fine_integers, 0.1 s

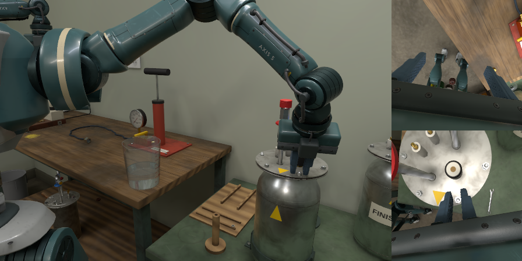R -49 -702 981, 38 -15 -91, -37 -93 0, 16. L 484 27 1175, 0 0 -100, 0 -100 0, 110. Base. Camera -553 -408 1231, 95 -11 -29, -11 -99 0
-4925,-70154,98051,29493,-5621,6272,1603,48405,2737,117468,31414,2,-3,11000,0,0,0

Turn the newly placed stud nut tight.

-5234,-70175,97955,29504,-5633,6268,1606,48381,2684,117495,31418,2,3,11000,-10,20,1
